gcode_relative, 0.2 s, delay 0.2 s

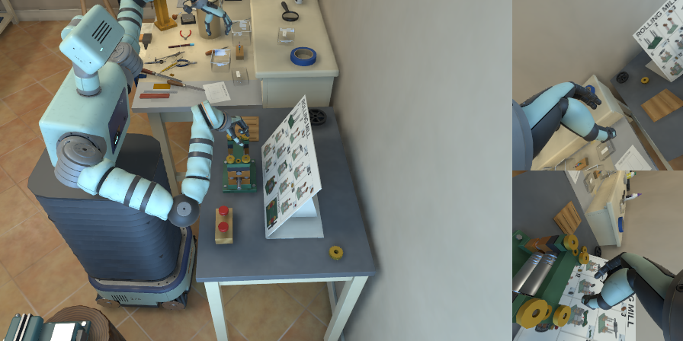R 510 24 204, 50 -17 -85, 32 95 0, 23, tips 12 15 104, 13 64 105, 5 37 62. L 397 393 382, 0 0 -100, -98 -18 0, 48, tips 13 -9 104, 17 -69 106, 4 -70 105. Base. Camera 585 -910 1113, -3 66 -75, 100 4 0

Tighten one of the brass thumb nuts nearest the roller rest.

T1 G91 G1 X-1.6 Y15.5 Z-7.1 A-0.5 B0.2 C6.1 S22.7
T2 G91 G1 X0.0 Y0.0 Z0.0 A0.0 B0.0 C0.0 S48.5
